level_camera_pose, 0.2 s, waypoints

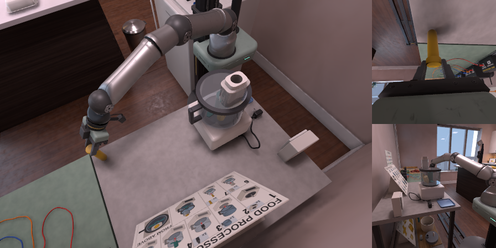R -403 632 255, -48 79 -38, 62 0 -78, 38. Base. Camera 747, -5 87 48, 100 6 0
R399658314452579462562500422038 B500500500

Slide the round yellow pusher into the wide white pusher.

R401651314452579461564500423029
